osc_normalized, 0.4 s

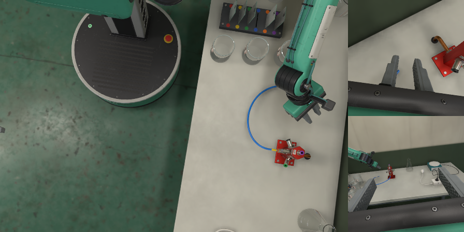R 564 -44 455, 8 99 -7, 99 -7 9, 110. L 310 734 123, 28 59 -75, 79 -59 -16, 26. Camera 490 330 1169, -10 -1 -99, -17 99 0

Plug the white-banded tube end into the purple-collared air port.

[0.003, 0.001, 0.000, 0.000, 0.000, 0.000, -1.00, -0.167, 0.029, -0.135, -0.154, -0.030, -0.433, 0.53]
